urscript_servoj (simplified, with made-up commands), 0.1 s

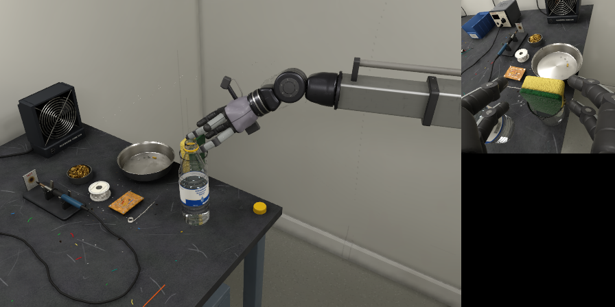R joints -65 160 158 17 -36 85, 442 918 147, 20 80 -56, 90 -37 -21, 75, tips 18 -46 146, 18 46 147, -18 49 146, -18 -49 147. Torso joints 815. Camera -490 1025 745, 81 -15 -57, -19 -98 0
servoj([-1.1259, 0.160, 0.158, 0.2894, -0.6251, 1.4770])
rq_move(102)
set_thumb([0.018, -0.046, 0.146])
set_index([0.018, 0.046, 0.147])
set_middle([-0.018, 0.049, 0.146])
set_ring([-0.018, -0.049, 0.147])
set_torso([0.815])

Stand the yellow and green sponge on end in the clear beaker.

servoj([-1.1262, 0.160, 0.158, 0.2871, -0.6254, 1.4787])
set_middle([-0.018, 0.048, 0.146])
set_torso([0.818])
